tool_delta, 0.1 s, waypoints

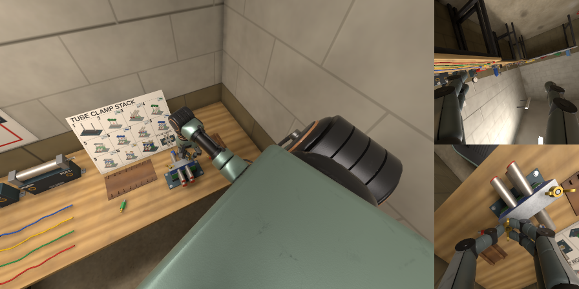R -118 688 434, 1 100 0, -99 1 14, 5, tips 0 -12 144, 12 10 146, -12 10 146. L -525 691 -271, -95 29 -10, 1 -30 -95, 126, tips 0 75 145, 12 -74 147, -12 -74 147. Base. Head -47 54. Camera 824, 0 81 59, 100 0 0

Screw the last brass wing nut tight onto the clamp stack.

R500500505500500535495t500510496i500491496m500492497 L500500499500500500500 B500500500 E501500
